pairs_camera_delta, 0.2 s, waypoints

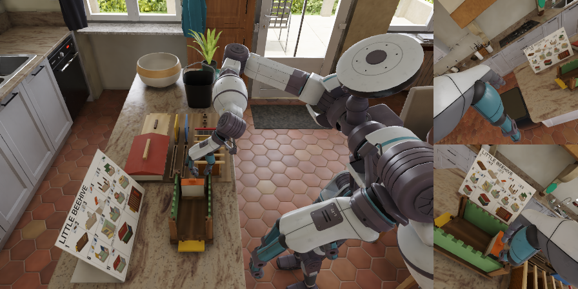R -65 111 1154, -2 75 67, -100 1 -5, 20, tips 21 37 153, 30 78 155, 6 79 155. L 144 208 515, -2 75 66, 99 -8 11, 119, tips 21 14 152, 30 -130 154, 6 -130 154. Base. Camera 1986, 2 -75 -66

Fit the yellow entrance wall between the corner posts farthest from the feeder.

R: position x=-20 y=-38 z=+42 rotation rx=+0.1 ry=+0.1 rz=+0.0 grip=-2 thumb thumb_x=+0 thumb_y=+1 thumb_z=+0 index index_x=+0 index_y=+0 index_z=+0 middle middle_x=+0 middle_y=-1 middle_z=+0 | L: position x=+0 y=+0 z=+0 rotation rx=+0.0 ry=+0.0 rz=-0.1 | base forward=+0 left=+0 turn_left=+0.0
